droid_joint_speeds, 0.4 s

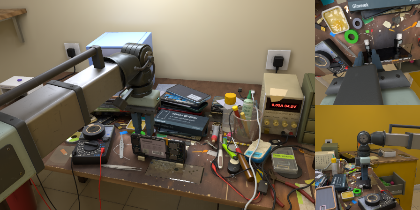R joints -76 94 99 99 0 -94 -11, 215 676 76, 0 0 -100, 100 -4 0, 26. Camera 464 88 512, -29 83 -49, 95 29 -6

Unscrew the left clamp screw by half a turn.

[0.00, -0.15, -0.001, -0.001, 0.00, 0.15, 0.00, 0.72]
